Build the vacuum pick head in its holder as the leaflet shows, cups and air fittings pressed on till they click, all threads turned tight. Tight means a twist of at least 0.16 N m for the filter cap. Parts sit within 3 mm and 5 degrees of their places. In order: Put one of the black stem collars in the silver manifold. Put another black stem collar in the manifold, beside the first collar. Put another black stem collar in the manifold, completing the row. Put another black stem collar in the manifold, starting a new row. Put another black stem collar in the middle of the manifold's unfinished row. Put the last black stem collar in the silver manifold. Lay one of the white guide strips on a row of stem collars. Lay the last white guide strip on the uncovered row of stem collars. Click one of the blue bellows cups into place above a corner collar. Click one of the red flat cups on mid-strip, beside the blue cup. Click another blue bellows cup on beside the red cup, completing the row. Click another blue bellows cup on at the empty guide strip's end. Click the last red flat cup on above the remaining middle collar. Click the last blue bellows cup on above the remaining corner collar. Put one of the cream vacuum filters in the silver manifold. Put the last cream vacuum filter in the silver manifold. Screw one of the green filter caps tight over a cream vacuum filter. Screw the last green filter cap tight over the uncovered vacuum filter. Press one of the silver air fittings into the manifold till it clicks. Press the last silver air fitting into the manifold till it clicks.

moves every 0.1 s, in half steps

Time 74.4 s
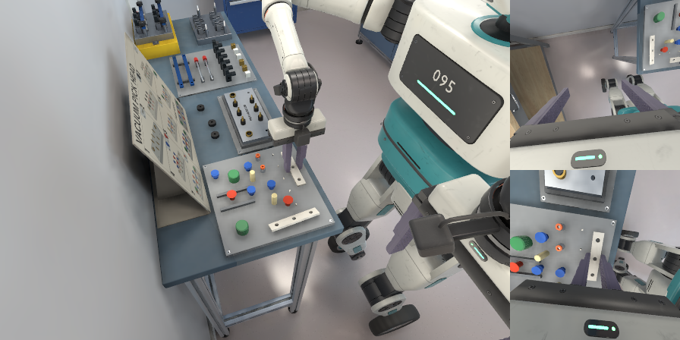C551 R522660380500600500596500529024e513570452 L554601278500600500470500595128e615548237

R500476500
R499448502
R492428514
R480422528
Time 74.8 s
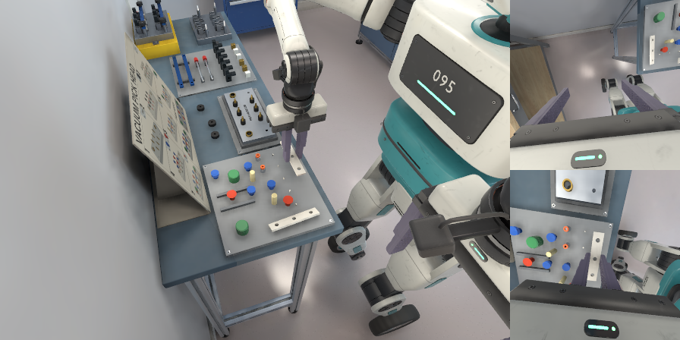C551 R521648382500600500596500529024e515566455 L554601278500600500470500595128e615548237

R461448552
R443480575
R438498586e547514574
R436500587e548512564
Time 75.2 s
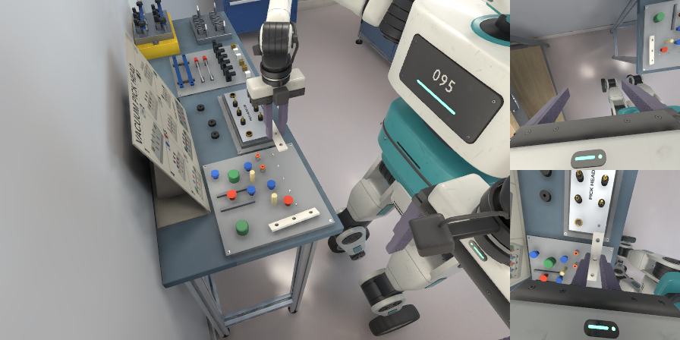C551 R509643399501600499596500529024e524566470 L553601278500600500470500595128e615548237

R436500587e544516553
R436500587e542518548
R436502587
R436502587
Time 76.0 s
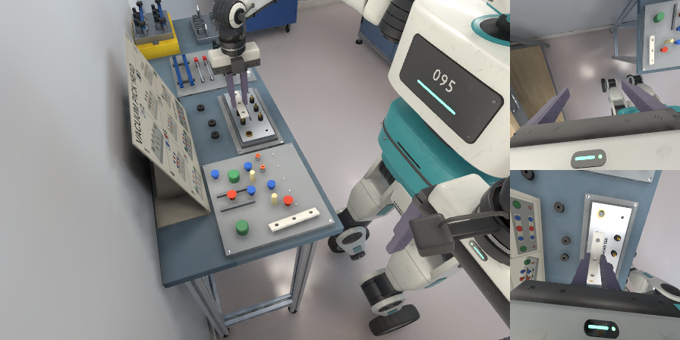C551 R484645432501600500596500529024e538573485 L554601278500600500470500595128e615548237

R491520511
hold
R500500500
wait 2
R501502498
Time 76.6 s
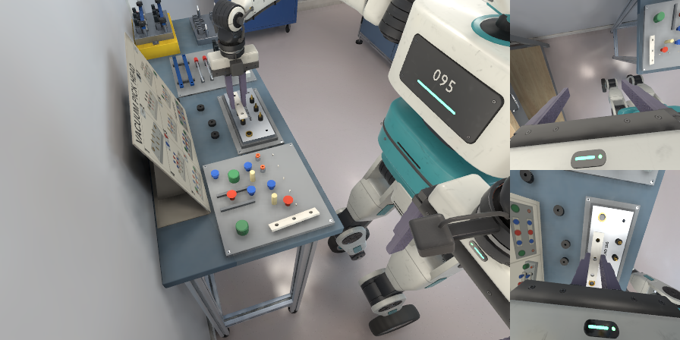C551 R484647433500600500596500529024e538573485 L554601278500600500470500595128e615548237

R501506498
R500508500
R500510500
R500512500
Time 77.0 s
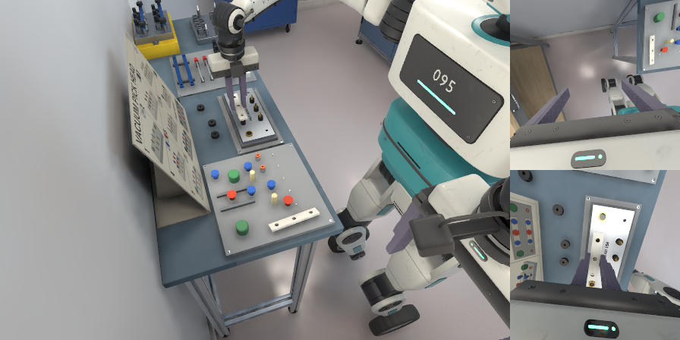C551 R484649433500600500596500529024e538574485 L554601278500600500470500595128e615548237

R500512500
R500510500
R500510500
R500510500
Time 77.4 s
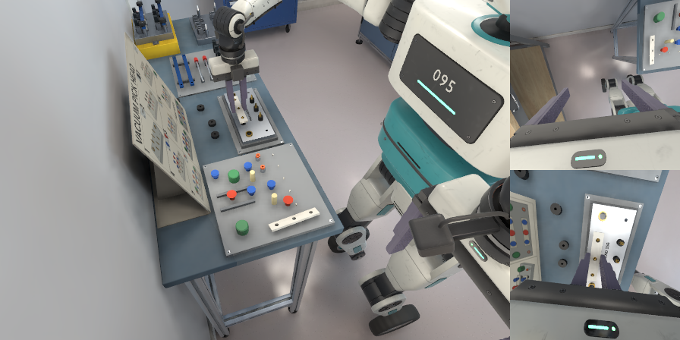C551 R484651433500600500596500529024e538574485 L554601278500600500470500595128e615548237

hold
hold
hold
R500500500500500500511
hold
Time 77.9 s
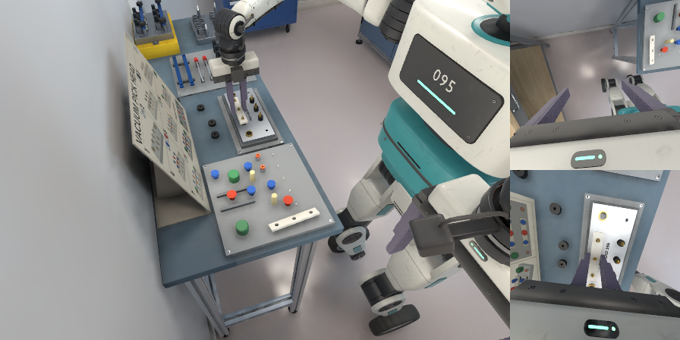C551 R484652433500600500596500529024e538574485 L554601278500600500470500595128e615548237

hold
hold
hold
hold
R501476498500500500522
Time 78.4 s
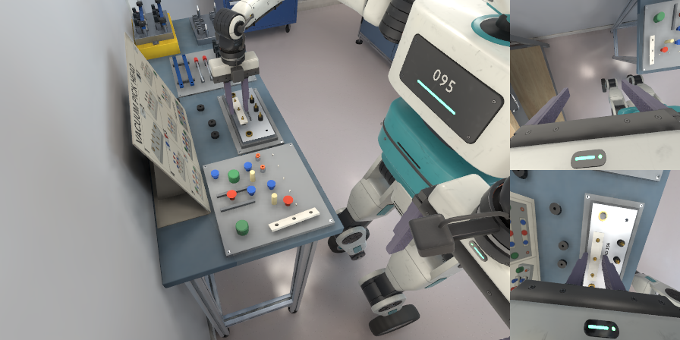C551 R484652433500600500596500529035e538574485 L554601278500600500470500595128e615548237

R504454491
R512454459e488476488
R523468427500496500500
R529484408500478500500
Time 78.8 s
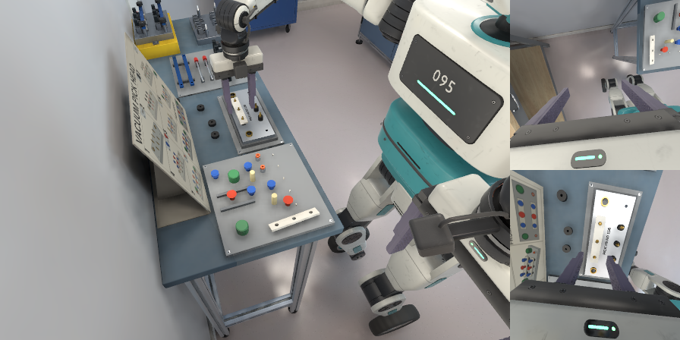C551 R487643422500600500595500533057e535570482 L554601278500600500470500595128e615548237

R532496400500458500500
R531500398500448500500
R531502398498446499500
R531502398498446499500e452482432
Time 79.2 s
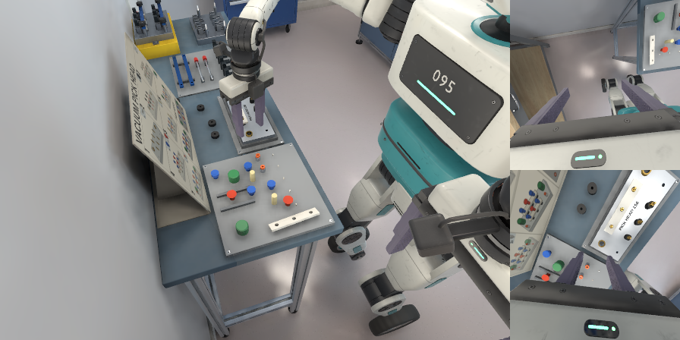C551 R494643399500600500575500566057e524568470 L554601278500600500470500595128e615548237

R533502399500448500500
R533500399500448500500
R532502396498446499500
R532502396498446499500
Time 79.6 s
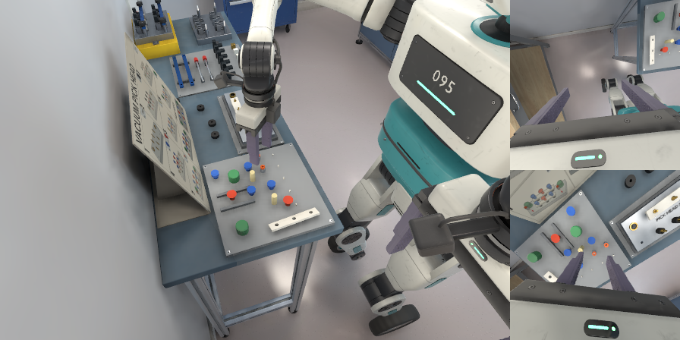C551 R501643380500600501547500588057e514565452 L554601278500600500470500595128e615548237

R533502399498448499500e471494410
R531502398498448499500e477494406
R531506400498448499500e483500402
R532512402498448499500
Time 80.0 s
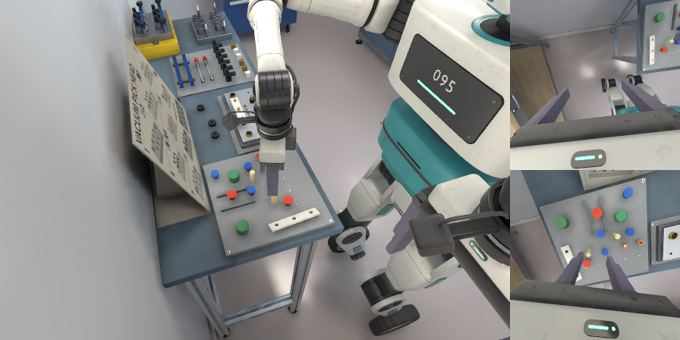C551 R508644357500600501508499600057e509564431 L554601278500600500470500595128e615548237

R529516408497446501500
R522518429499446502500
R514516451499452502500
R506510477498470499500
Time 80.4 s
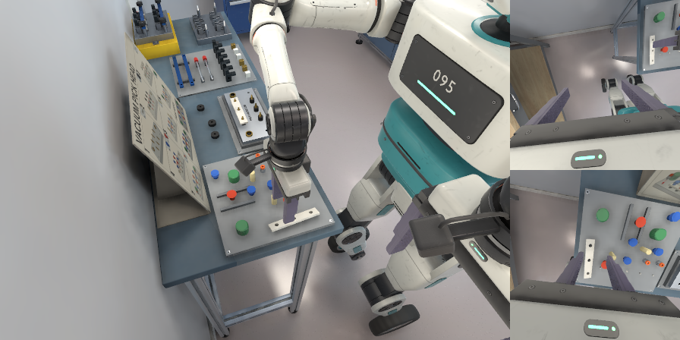C551 R513648340500600501466499594057e508567414 L554601278500600500470500595128e615548237

R501502494
R500500500
hold
hold
hold
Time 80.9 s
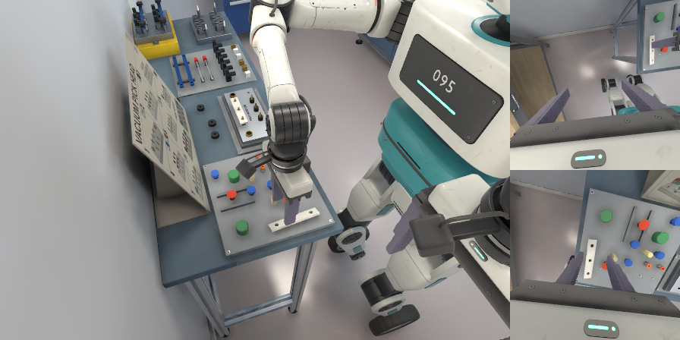C551 R513648340500600500464500593057e508568414 L554601278500600500470500595128e615548237

R500514500
R500530500
R500542500
R500542500
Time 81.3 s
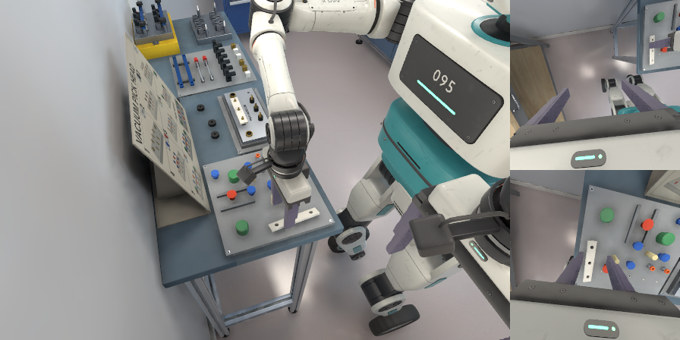C551 R513654340500600500464500593057e508571414 L554601278500600500470500595128e615548237

R502536501
R502524501
R500512500
hold
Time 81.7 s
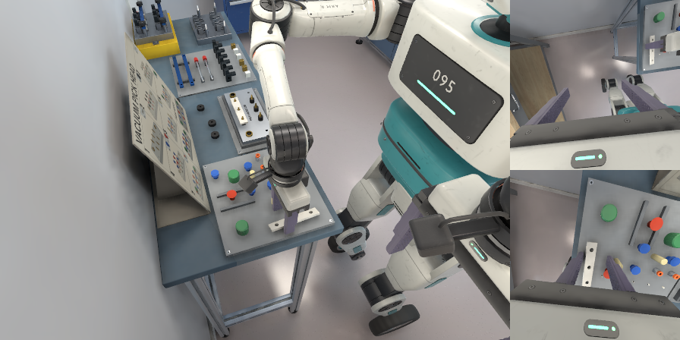C551 R513659340500600500464500593057e507574413 L554601278500600500470500595128e615548237

hold
R500500500500500500460
hold
hold
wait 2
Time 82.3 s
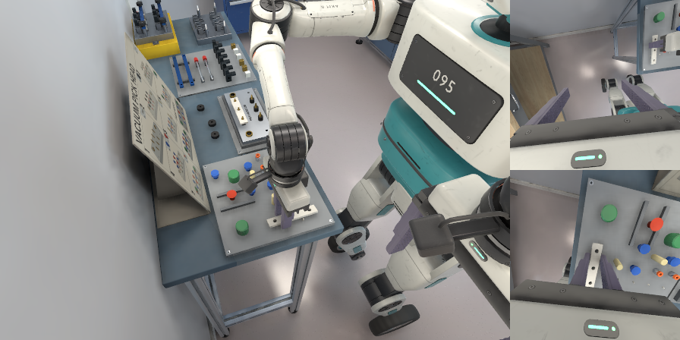C551 R513659340500600500464500593024e507574413 L554601278500600500470500595128e615548237

hold
hold
R500500500500500500492
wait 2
R500476500
R499448502
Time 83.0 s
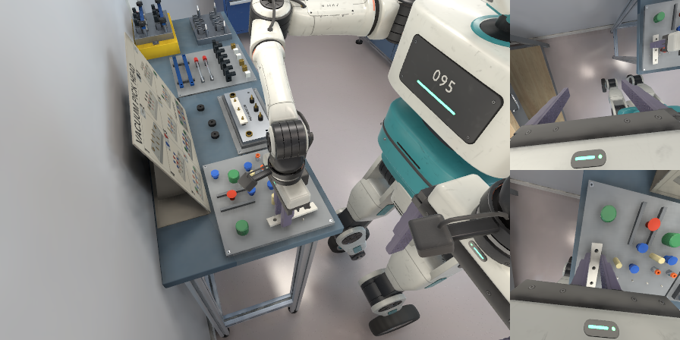C551 R513656340500600500464500593024e507573413 L553601278500600500470500595128e615548237

R496428518
R492424541500504500500
R486450573504522502500e503464570
R481484599506542501500e506474582
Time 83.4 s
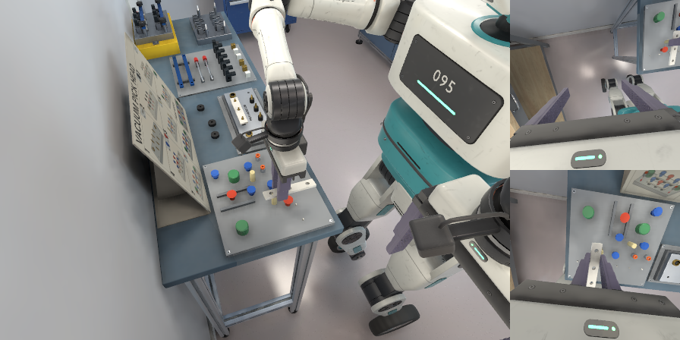C551 R511643352499600501475499597024e508565423 L554601278500600500470500595128e615548237

R480498610507552499500
R480500610509554500500
R480500610509554500500
R480500610508554497500
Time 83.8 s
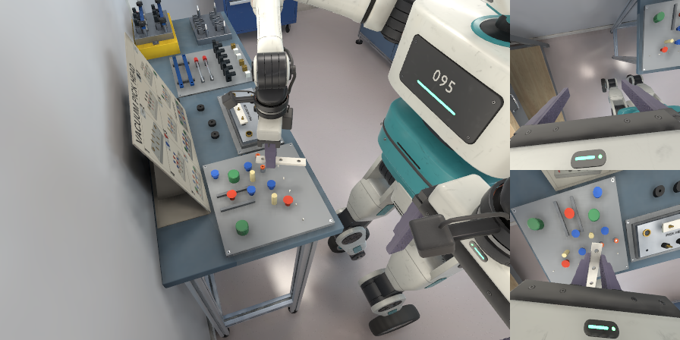C551 R507643376501600506517494598024e511564444 L554601278500600500470500595128e615548237

R481500612508554497500
R480500610508552497500e537502583
R481500608508552497500e541504578
R481500608508552497500e545510575
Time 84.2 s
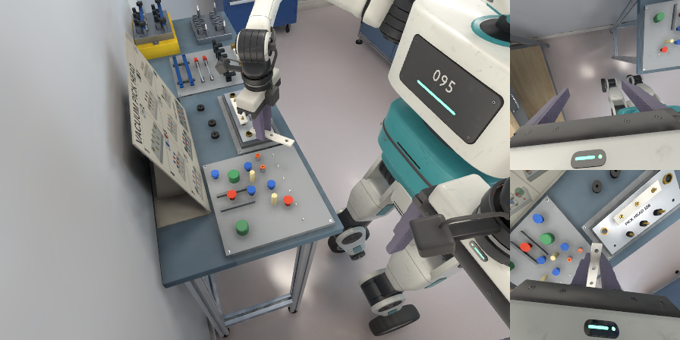C551 R502643401507599509554489583024e520565463 L554601278500600500470500595128e615548237

R483500609506554496500e550514573
R483500609506554496500
R482500606507552494500
R482500606507552494500
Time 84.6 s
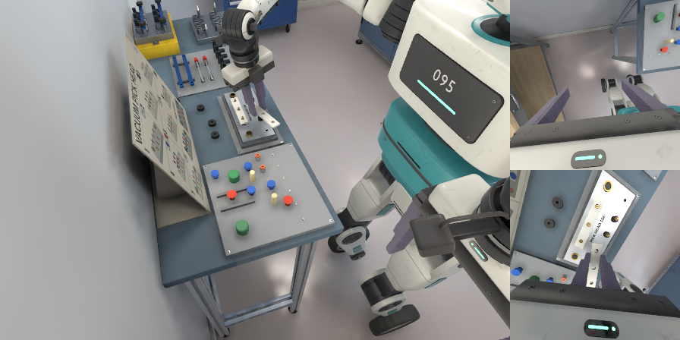C551 R499643424514599509582483554024e531569478 L554601278500600500470500595128e615548237

R483502604505552494500
R484506596503548495500
R489518567503530497500
R492526536
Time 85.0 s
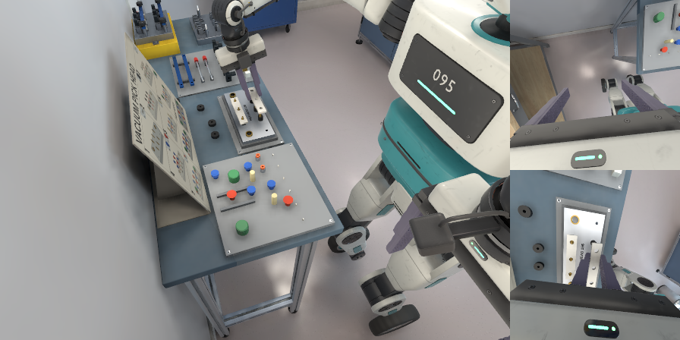C551 R496646442520598505594480528024e540573486 L554601278500600500470500595128e615548237

R496520514502500501500
hold
hold
hold
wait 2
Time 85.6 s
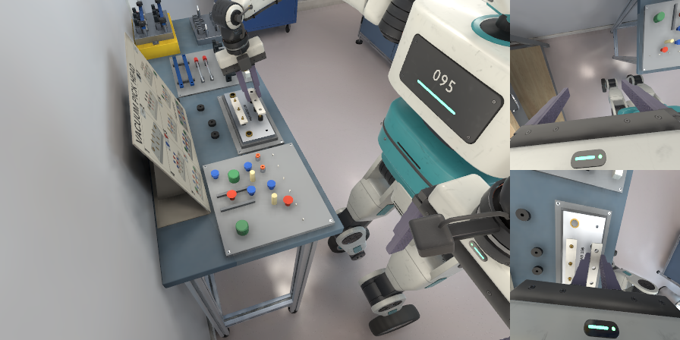C551 R496648443519598506594480529024e541574487 L554601278500600500470500595128e615548237

hold
R499500497
hold
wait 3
R500504500
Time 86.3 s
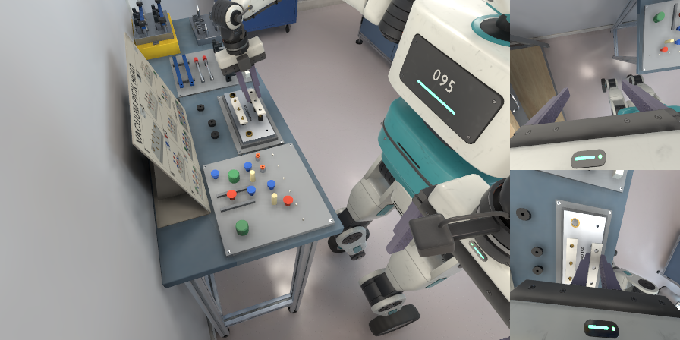C551 R496648443519598506594480529024e540574487 L554601278500600500470500595128e615548237

R500508500
R500510500
R500510500
R500510500
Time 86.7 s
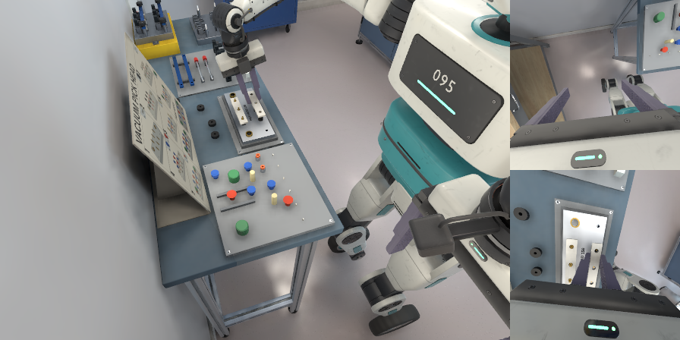C551 R496650443519598506594480529024e540574486 L554601278500600500470500595128e615548237

R500512500
R500512500
R500510500
R500508500
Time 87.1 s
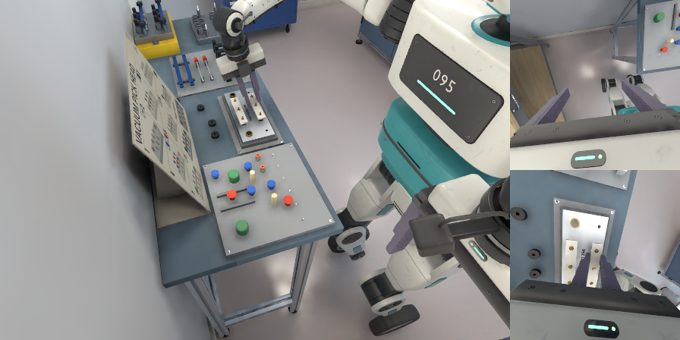C551 R496652443519598506594480529024e540575486 L554601278500600500470500595128e615548237

hold
hold
R500500500500500500511
hold
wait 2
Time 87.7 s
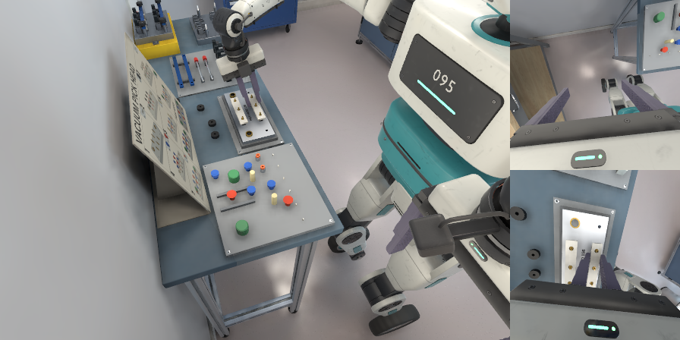C551 R496653443519598506594480529033e540575486 L554601278500600500470500595128e615548237

hold
hold
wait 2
R501474498
R500452491500500500497e499484497
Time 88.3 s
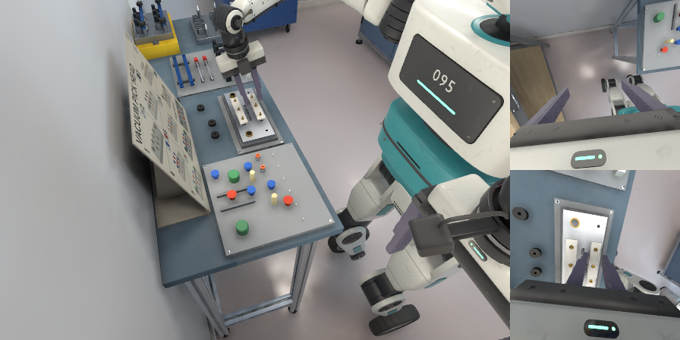C551 R496649442519598505594480529035e540575486 L553601278500600500470500595128e615548237

R499452460e480474482
R497466424500498500500e460474466
R494484403498488504500
R494496394497478507500
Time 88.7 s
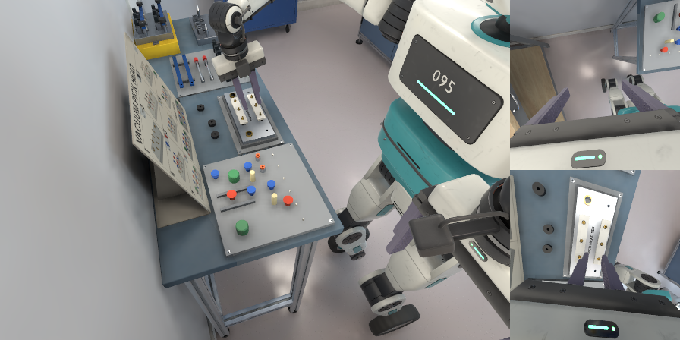C551 R495643426517598506592482535032e533569480 L554601278500600500470500595128e615548237

R495502392496474509500 L500500500
R493504391495472511500
R493506391493472510500
R493506391491474509500e457486432
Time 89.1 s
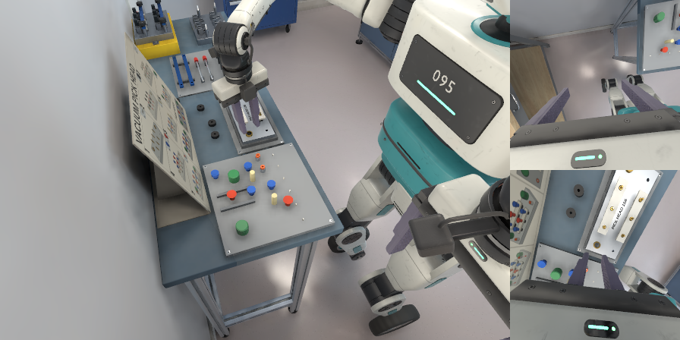C551 R493644401508599506584490554032e521567466 L554601278500600500470500595128e615548237

R493512396492474507500
R492518402491472509500
R494520422491472509500
R496514446492474507500
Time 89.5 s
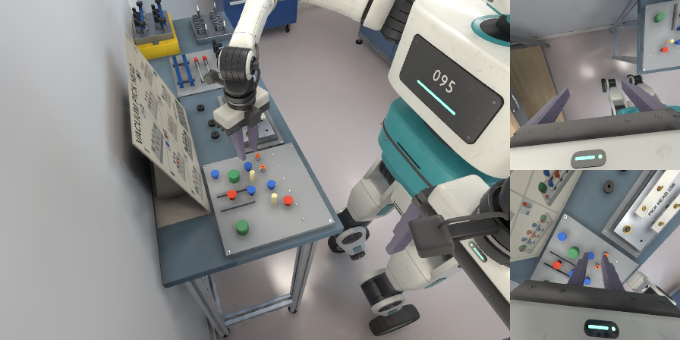C551 R492647383502600502573497569032e514566452 L553601278500600500470500595128e615548237

R497508472494484504500
R499504493497496503500
hold
hold
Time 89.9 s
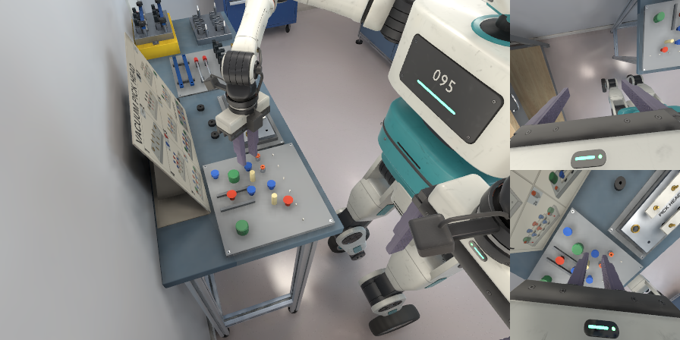C551 R492648380500600500568500573032e513567451 L554601278500600500470500595128e615548237

hold
hold
hold
R499500502
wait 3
R500512500
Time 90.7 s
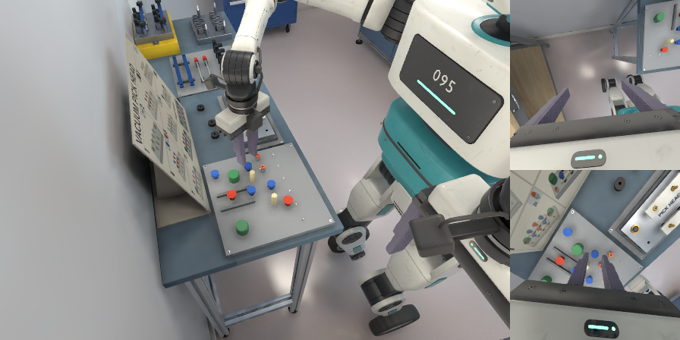C551 R492648380500600500568500573032e513567451 L554601278500600500470500595128e615548237

R500526500
R500534500
R498536499
R500528500
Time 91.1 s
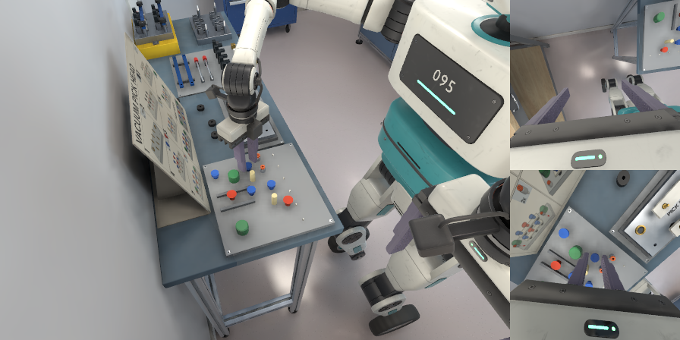C551 R492656380500600500568500573032e512570450 L554601278500600500470500595128e615548237

R500520500
R500510500
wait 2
R500500500500500500482
hold
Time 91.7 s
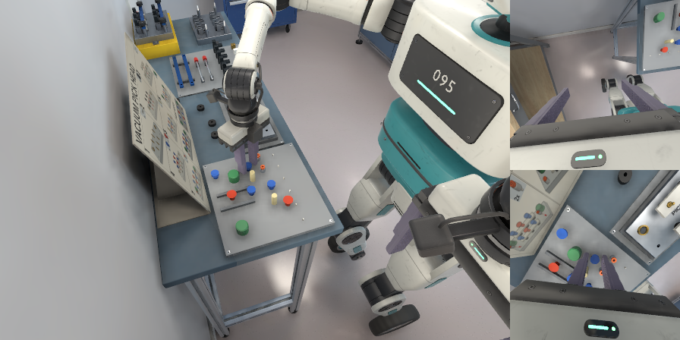C551 R491657380500600500568500573032e512571450 L554601278500600500470500595128e615548237

hold
hold
hold
hold
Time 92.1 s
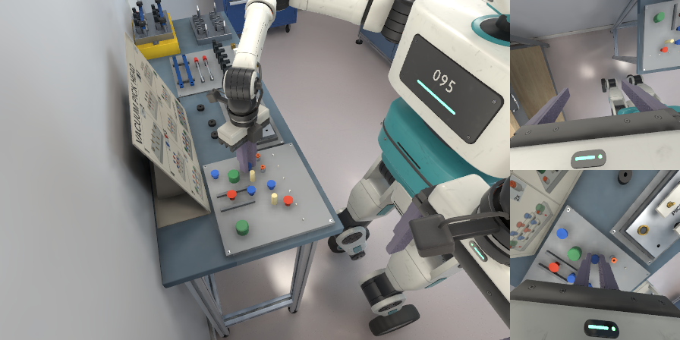C551 R491657380500600500568500573018e512571450 L554601278500600500470500595128e615548237

hold
hold
hold
R500476500500500500497e503480499
R499450502e506470505
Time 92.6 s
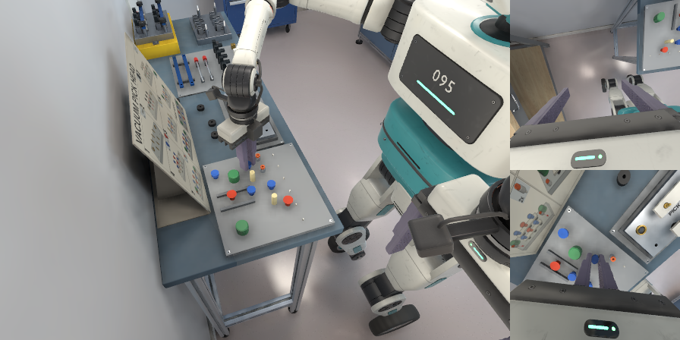C551 R491654380500600500568500573016e512569450 L553601278500600500470500595128e615548237

R498428514
R494422532500498500500
R489446563500492500500
R484480592501486498500
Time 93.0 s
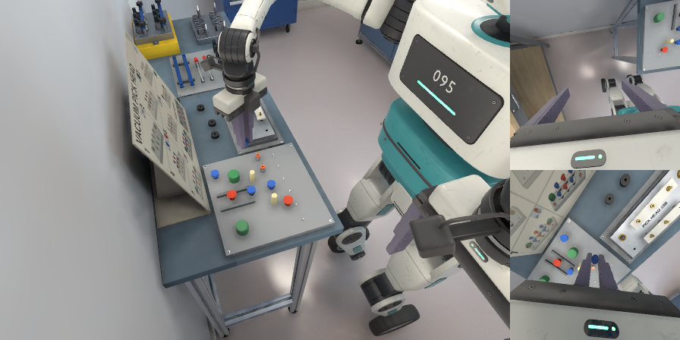C551 R490641391499600500565501576016e517564458 L554601278500600500470500595128e615548237

R480496605501482498500
R480500605500482500500
R483500604502482501500e550510565
R482500606503482499500
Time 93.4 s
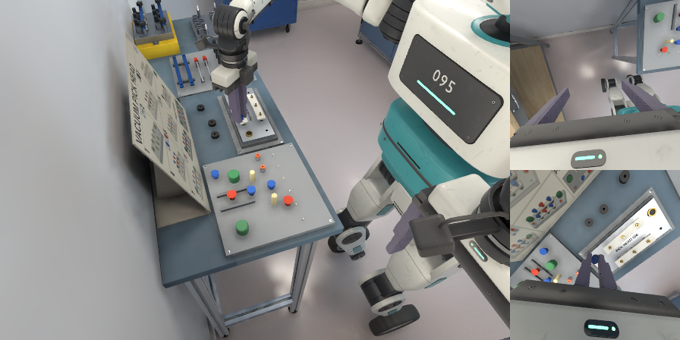C551 R486641414500600499554501584016e527568474 L554601278500600500470500595128e615548237

R480500605503482499500
R480502605502482501500
R482502602500482500500
R483506594502482501500
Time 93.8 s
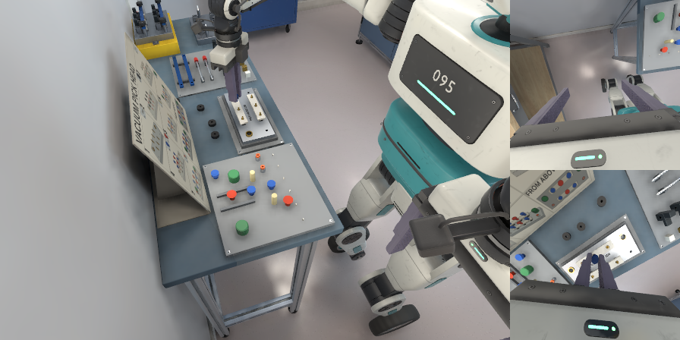C551 R482641437500600499542501591016e538572485 L554601278500600500470500595128e615548237

R487518567
R494526537
R498520514
R499506502501500498500
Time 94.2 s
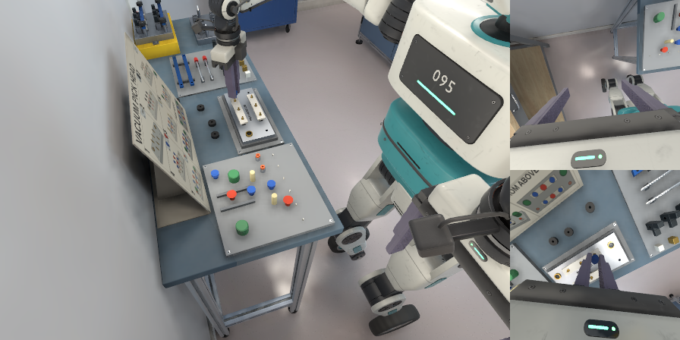C551 R480645444500600500539500592017e542575488 L554601278500600500470500595128e615548237

R498500499
hold
R501500498500500500504
R501502498
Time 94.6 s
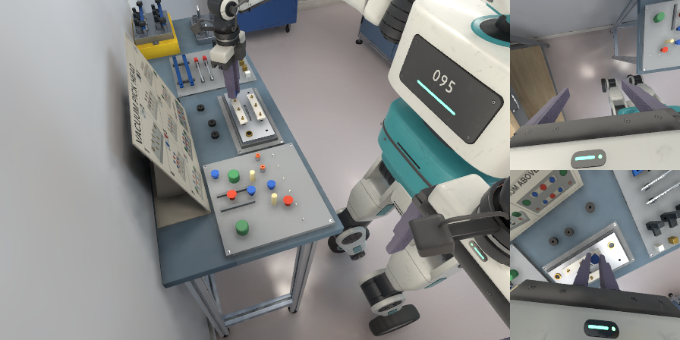C551 R480645444500600500539500592019e541574487 L554601278500600500470500595128e615548237

R500506500500500500504
R500510500
R500510500
R500510500
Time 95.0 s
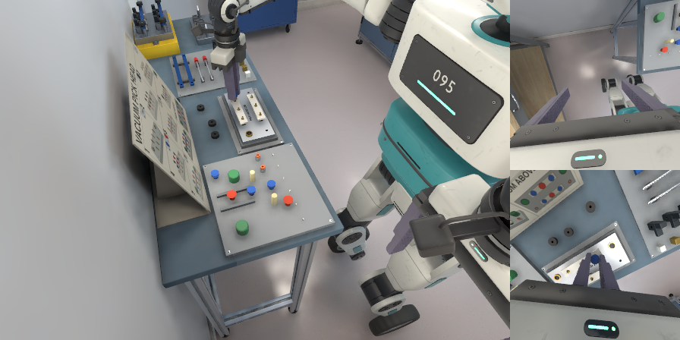C551 R480647444500600500539500592020e541575487 L554601278500600500470500595128e615548237

R500514500
R500516500
R502520501
R502520501
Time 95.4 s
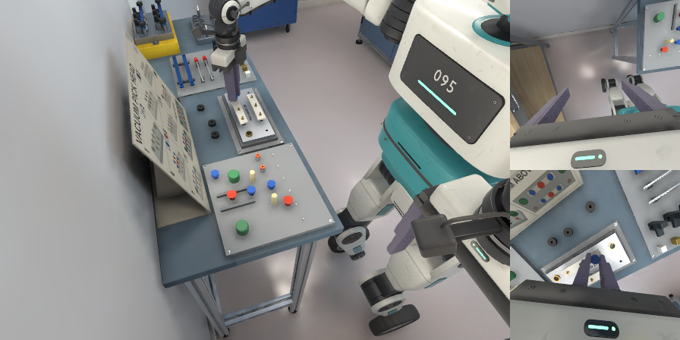C551 R480648444500600500539500592020e541575487 L554601278500600500470500595128e615548237

R502514501
R500502500500500500500
R500498500
R500496500
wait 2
R500498500
R500500500500500500510
R500502500
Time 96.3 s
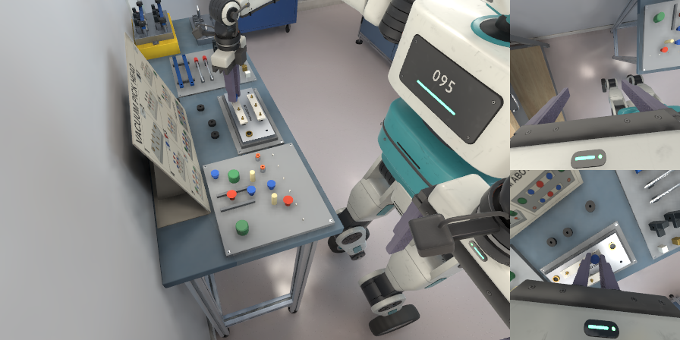C551 R480648444500600500539500592020e541575487 L554600278500600500470500595128e615548237

hold
hold
hold
hold
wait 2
